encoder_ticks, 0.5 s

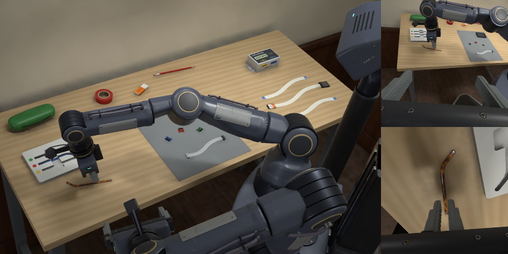R joints -16 85 40 26 -59 101 0, 596 23 35, -20 -14 -97, 57 -82 0, 11. L joints 37 -5 -3 100 39 86 81, 369 315 311, 40 -73 -55, -82 -56 15, 110. Torso joints 510. Camera 171 953 1250, 12 -71 -69, -95 -28 12
1869,3013,2508,2340,1380,3198,2050,11,2466,1994,2017,3187,2497,3027,2973,110,510

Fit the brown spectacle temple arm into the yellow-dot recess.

1885,3026,2502,2366,1382,3161,2054,0,2466,1995,2017,3187,2497,3027,2974,110,510
